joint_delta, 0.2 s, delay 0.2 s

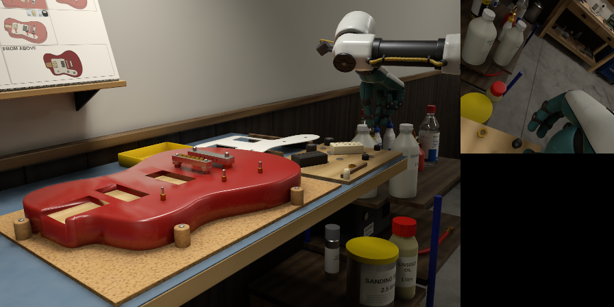R joints 6 50 86 15 -107 109, 321 -629 79, 0 0 -100, -49 -87 0, 21, tips 15 29 125, 24 65 125, 6 65 125, -10 40 66, -22 39 59. Torso joints 442. Base. Camera 221 414 258, 40 -89 -24, -91 -40 -4

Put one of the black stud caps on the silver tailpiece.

R543453409452512527499t500500500m500500500r500500500l500500500 B500500500
